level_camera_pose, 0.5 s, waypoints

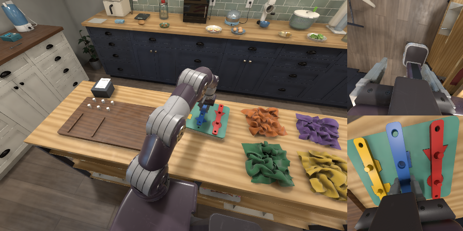R 189 658 577, 3 100 6, 93 0 -36, 29. L -416 565 -226, 0 100 0, 21 0 98, 94. Base. Head -78 51. Camera 752, 0 78 62, 100 0 0
R547665394503600506593500464029 L396641193500600500521500598094 B500500500 E500500

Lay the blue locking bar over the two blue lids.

R547666394502600507593501464020
